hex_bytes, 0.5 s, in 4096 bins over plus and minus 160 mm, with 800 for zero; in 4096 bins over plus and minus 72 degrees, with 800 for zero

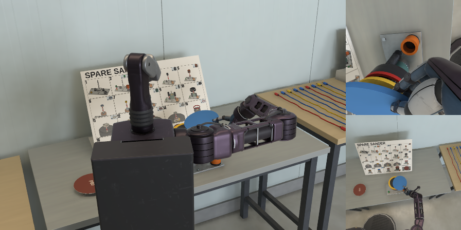R 151 736 1510, -90 11 43, 10 99 -5, 4, tips 13 28 105, 23 42 105, 5 47 105, -8 36 47, -19 35 43. Base. Camera 952, -1 42 91, 100 4 0

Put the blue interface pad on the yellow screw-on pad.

8058047F9800800800FFF80080080080080080080080080080080080080080080081295B802
